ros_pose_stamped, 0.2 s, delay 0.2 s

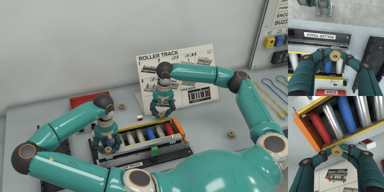R 520 -19 115, 0 1 -100, 38 92 1, 21, tips 0 -19 145, 12 19 146, -12 19 146. L 390 259 114, 0 0 -100, -5 100 0, 20, tips 0 19 145, 12 -18 146, -12 -19 146. Base. Camera -399 370 1003, 75 -25 -62, -31 -95 0
right_pose: {position: {x: 0.5199, y: -0.0195, z: 0.1146}, orientation: {x: 0.196, y: 0.981, z: 0.004, w: 0.000}}
right_gripper: {position: 0.0206}
right_thumb: {thumb_x: 0.0000, thumb_y: -0.0186, thumb_z: 0.1448}
right_index: {index_x: 0.0115, index_y: 0.0188, index_z: 0.1458}
right_middle: {middle_x: -0.0115, middle_y: 0.0193, middle_z: 0.1463}
left_pose: {position: {x: 0.3897, y: 0.2592, z: 0.1137}, orientation: {x: -0.024, y: 1.000, z: 0.002, w: 0.002}}
left_gripper: {position: 0.0205}
left_thumb: {thumb_x: 0.0000, thumb_y: 0.0194, thumb_z: 0.1451}
left_index: {index_x: 0.0115, index_y: -0.0177, index_z: 0.1462}
left_middle: {middle_x: -0.0115, middle_y: -0.0186, middle_z: 0.1462}
base: {forward: 0.0000, left: 0.0000, turn_left: 0.000}

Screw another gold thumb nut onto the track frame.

right_pose: {position: {x: 0.5188, y: -0.0192, z: 0.1121}, orientation: {x: 0.194, y: 0.981, z: 0.003, w: 0.000}}
right_gripper: {position: 0.0247}
right_thumb: {thumb_x: 0.0000, thumb_y: -0.0216, thumb_z: 0.1450}
right_index: {index_x: 0.0115, index_y: 0.0214, index_z: 0.1460}
right_middle: {middle_x: -0.0115, middle_y: 0.0211, middle_z: 0.1462}
left_pose: {position: {x: 0.3892, y: 0.2588, z: 0.1138}, orientation: {x: -0.024, y: 1.000, z: 0.002, w: 0.002}}
left_gripper: {position: 0.0055}
left_thumb: {thumb_x: 0.0000, thumb_y: 0.0073, thumb_z: 0.1408}
left_index: {index_x: 0.0115, index_y: -0.0105, index_z: 0.1436}
left_middle: {middle_x: -0.0115, middle_y: -0.0086, middle_z: 0.1431}
